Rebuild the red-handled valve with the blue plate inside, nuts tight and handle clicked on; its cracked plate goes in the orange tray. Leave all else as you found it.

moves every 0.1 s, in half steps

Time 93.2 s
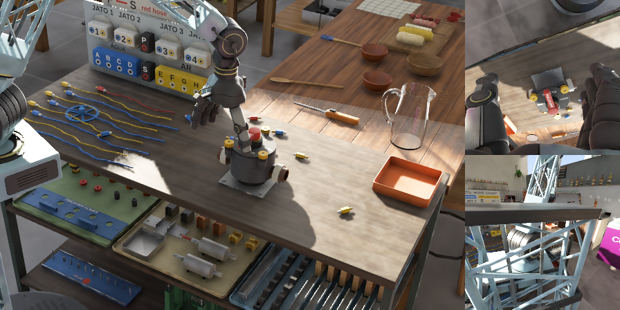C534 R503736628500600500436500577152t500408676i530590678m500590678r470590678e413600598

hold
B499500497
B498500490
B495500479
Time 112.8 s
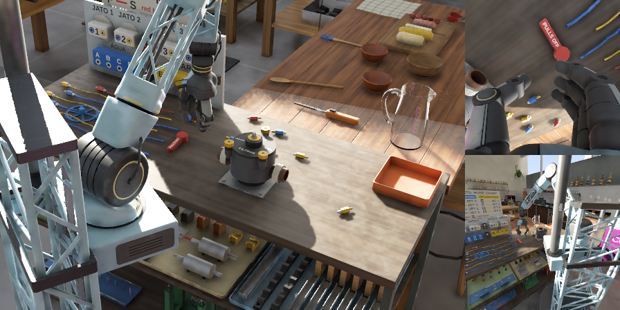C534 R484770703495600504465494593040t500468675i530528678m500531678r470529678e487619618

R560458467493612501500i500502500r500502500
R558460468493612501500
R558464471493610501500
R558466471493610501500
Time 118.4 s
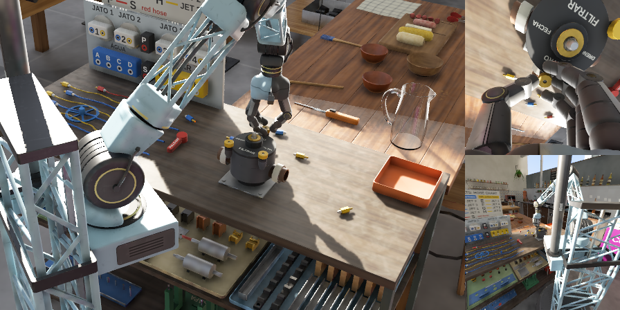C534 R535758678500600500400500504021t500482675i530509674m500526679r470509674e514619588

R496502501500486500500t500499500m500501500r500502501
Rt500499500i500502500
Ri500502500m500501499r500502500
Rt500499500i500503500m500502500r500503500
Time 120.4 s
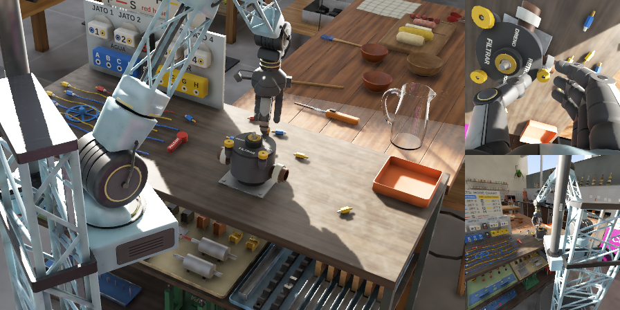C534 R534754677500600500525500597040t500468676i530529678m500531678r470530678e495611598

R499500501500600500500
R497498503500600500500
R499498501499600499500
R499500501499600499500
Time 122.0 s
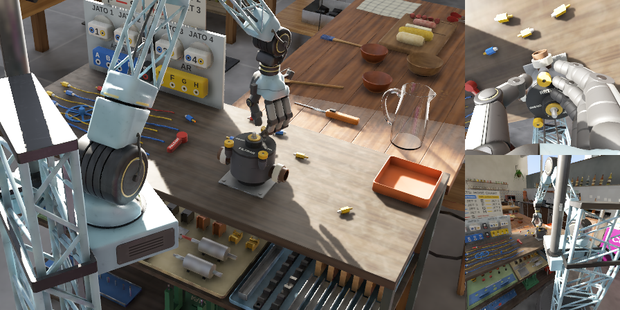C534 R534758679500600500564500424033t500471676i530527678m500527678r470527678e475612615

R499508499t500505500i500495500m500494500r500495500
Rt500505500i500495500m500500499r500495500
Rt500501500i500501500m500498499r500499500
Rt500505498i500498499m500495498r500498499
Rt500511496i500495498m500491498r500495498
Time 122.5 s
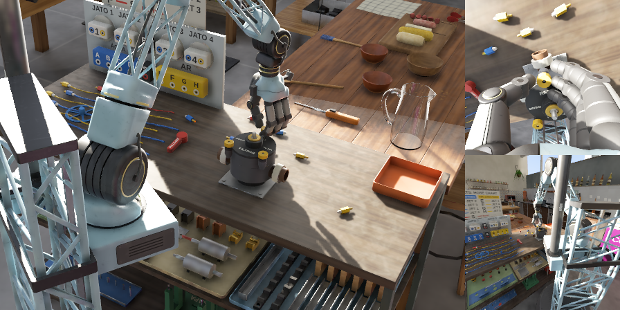C534 R534759678500600500565500424026t500476676i530522678m500526678r470521678e476612615

Rt500517493i500491497m500487497r500492497
Rt500516494r500492498
R500498500500482500500i500494498m500486496
R500498497500444500500m500484495r500496499
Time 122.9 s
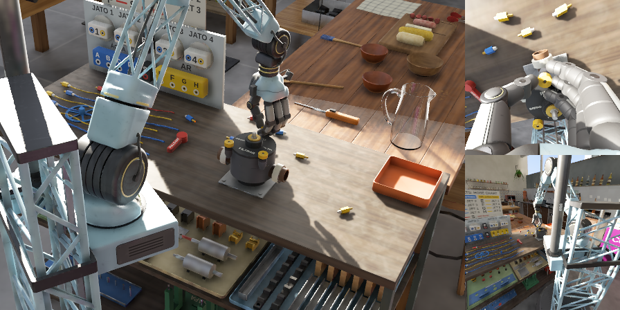C534 R533759679500600500568500426022t500481674i530514675m500526679r470513675e476612615

R501498496500412500500t500514495i500497500
R501498496499398501500m500483495
R501500496499396501500
R501500496501396501500i500499500m500483495r500499500
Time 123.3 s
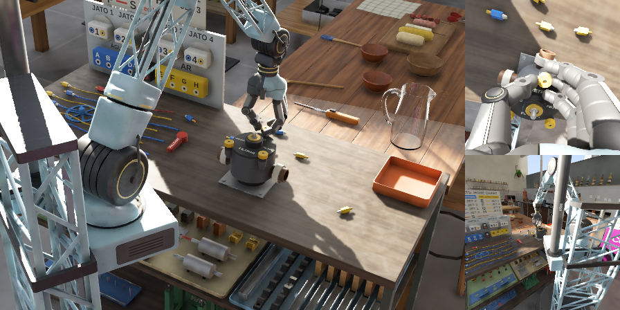C534 R533759678500600499599500483022t500481675i530511675m500526679r470511675e482611611

R503498497501398501500
R503498497501398501500t500512495
R504500499499398501500t500511496i500501501m500484496r500501501
R504500499500398500500i500502501m500485496
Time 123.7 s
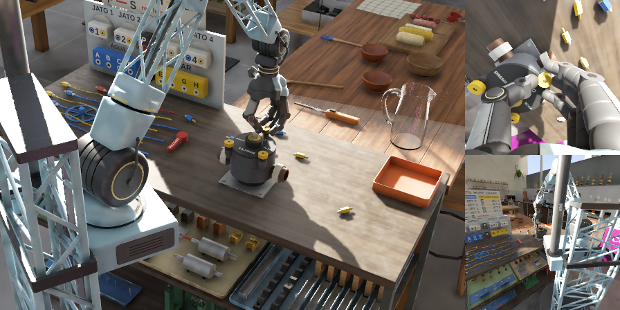C534 R533759677500600500585500552022t500481675i530511675m500526679r470511675e488611605

R504500499500398500500t500510496r500502501
R503500500501396501500t500509497i500502501m500488497r500502501
R504500501500396503500t500507498i500502501r500503501e546510469
R504500501499398501500i500502501m500489497
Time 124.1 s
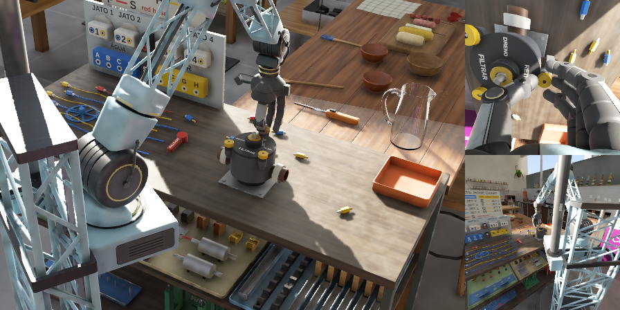C534 R534759677500600500529500596022t500480675i530513676m500525679r470513676e496612600

R504500501500398500500t500506497i500502500
R501500501500398500500t500506497i500502500r500502500
R501500501500398500500t500506498i500502500
R503500503499398501500t500508497i500501500m500489497r500501500
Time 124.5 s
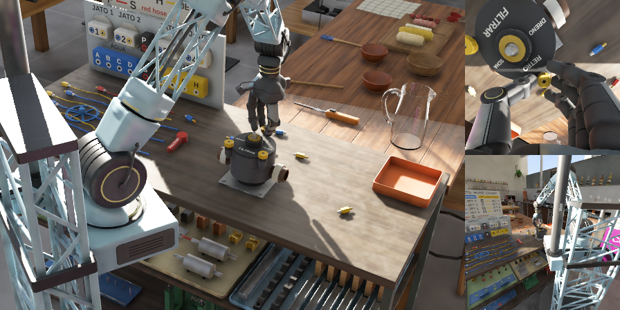C534 R534759677501600500459500591023t500479675i530515676m500525679r470515676e503614595

R503500503499398501500t500513495i500497499m500487496r500497499
R503502503500398503500t500515494i500496499m500486496r500496499
R501500501501400501500t500515494
R500500503500406500500
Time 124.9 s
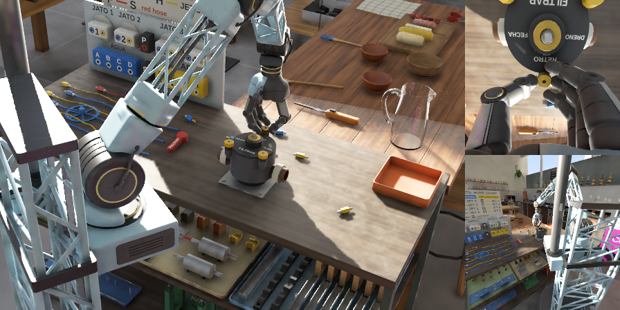C534 R535759677500600500409500542022t500480675i530512676m500525679r470512676e511618590

R500500503500416500500t500510497m500489497e538522476
R500500503500444500500t500503499i500501500m500496499r500501500
R499502501500474500500t500499500m500500499
Ri500502500m500500499r500502500
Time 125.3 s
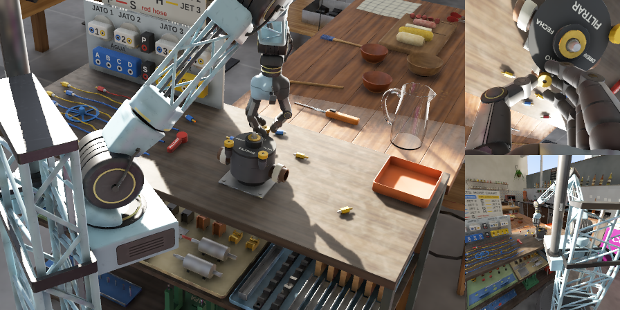C534 R535758678500600500400500501024t500479675i530512676m500526679r470512676e517621586

Rt500499500i500502500r500502500
R500500500t500499499i500502500m500501500r500502500
Rt500497499i500504500m500503500r500504500
Rt500492500i500510501m500506500r500510501
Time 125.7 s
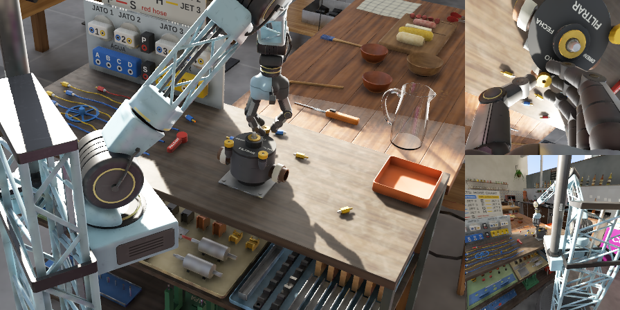C534 R535759678500600500400500501027t500477675i530515676m500527679r470515676e517621586

Rt500489501i500513502m500506500r500513502
Rt500492501i500512502m500503500r500512502
R500496500500506500500t500496501m500500499
R499486499500532500500i500504501m500498500r500504501
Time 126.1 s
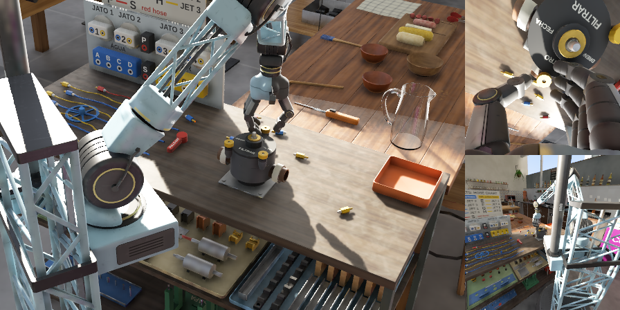C534 R535758678500600500400500502041t500468676i530528678m500532678r470528678e516621586

R499478499500562500500
R499476499500586500500m500499500
R500482497500598500500i500501500
R500490497500602500500
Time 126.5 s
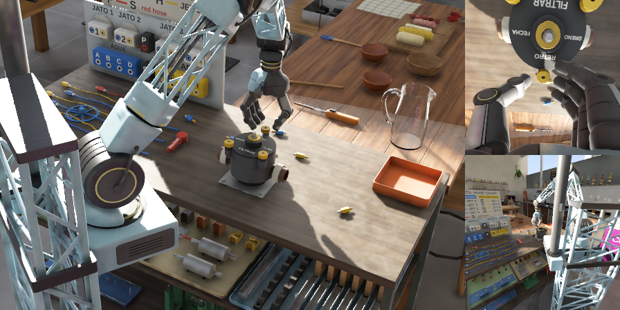C534 R535755678500600500416500554039t500468676i530529678m500530678r470529678e509616589

R497494497500602500500
R497498500500602500500
R497498500501604499500
R497500500499604499500
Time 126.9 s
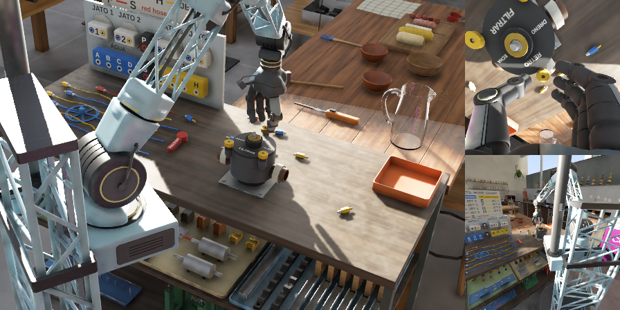C534 R534754678500600500473500596039t500468676i530530678m500530678r470529678e500612594

R497500500499602499500
R499500501500602500500
R497500500501602499500
R497500500500604500500
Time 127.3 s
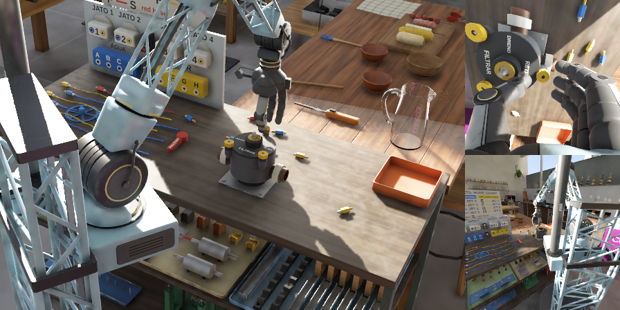C534 R534754678500600500544500590039t500468676i530530678m500530678r470529678e493610599

R499500501500604500500
R499500501500602500500
R499498501499602499500
R499498501499602499500
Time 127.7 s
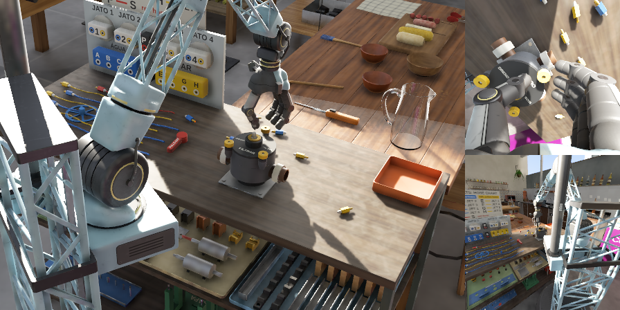C534 R533754678500600500592500538039t500468676i530530678m500530678r470529678e486610604

R500500503500604500500
R501500501501604499500
R501500501501602499500
R500500503499598499500e476502521
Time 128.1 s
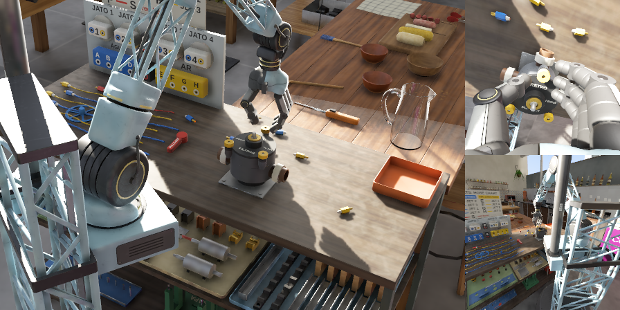C534 R534754678500600500594500467039t500468676i530530678m500530678r470529678e480609609

R500500500499588499500
R500504500500568500500
R500514500500538500500
R500524500t500503500i500498500m500497500r500497500
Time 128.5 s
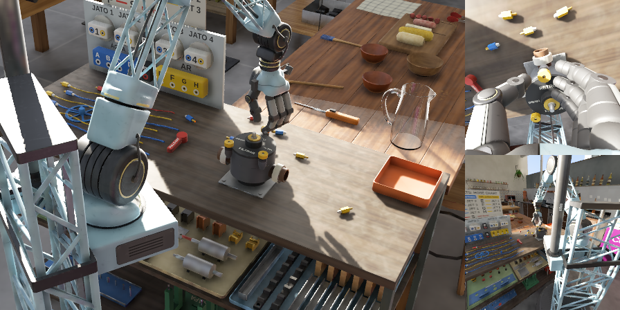C534 R533755678500600500568500426039t500468676i530530678m500530678r470529678e477610612

R501524501t500506500i500494500m500494500r500494500
R500516500t500509500i500491500m500491500r500491500
Rt500505500i500495500m500495500r500495500
R499504499t500505500i500495500m500501500r500495500
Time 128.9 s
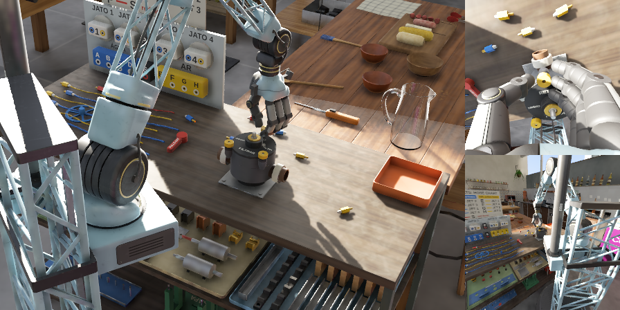C534 R534759678500600500567500426027t500475676i530523678m500525679r470522678e478612614

Rt500501500i500499500m500498500r500499500
Rt500506498i500497499m500495499r500497499
R500500500t500512495i500495498m500491497r500495498
Rt500518493i500491497m500487496r500492497
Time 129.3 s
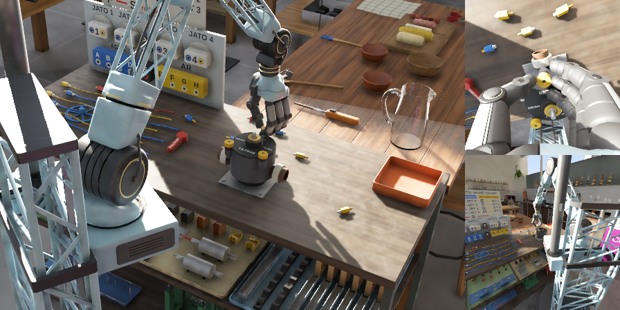C534 R534759678500600500567500426024t500478675i530520677m500526679r470519677e478612614

hold
R501498499500474500500i500494498m500486496r500494498
R500498497500436500500m500484495r500496499
R501498496500408500500
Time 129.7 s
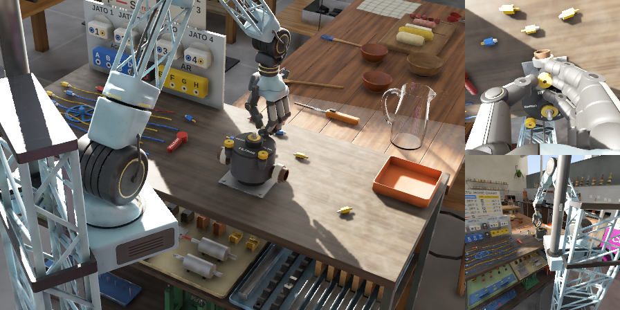C534 R533759679500600499581500441022t500481674i530512675m500526679r470512675e479612613

R501498496501398501500t500514494m500483495
R501498496501396501500i500499500
R503498497501396501500
R503498497500396500500
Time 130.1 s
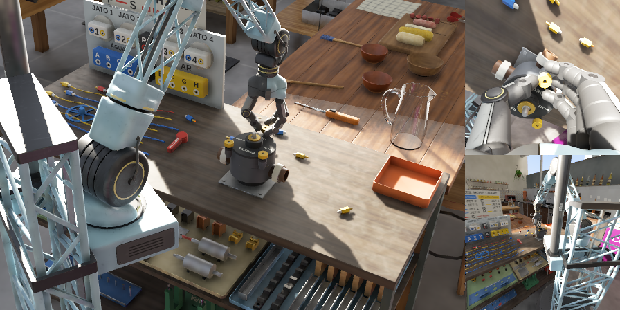C534 R533759678500600500600500508022t500481674i530511675m500526679r470510675e486611607

R504498499500398500500
R504498499501398501500t500514495
R504498499501398501500
R504498501501396501500
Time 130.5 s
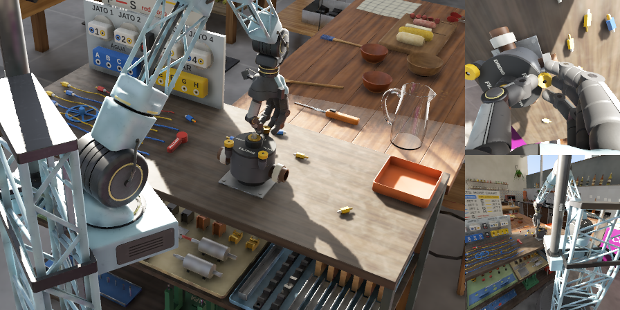C534 R533759677500600500570500572022t500481675i530511675m500526678r470510675e492611602

R504498501499396501500t500513495m500485496
R504498501499398501500t500512495i500501501r500501501
R503498503500398500500t500511496m500486496
R503500503501396501500i500502501r500501501
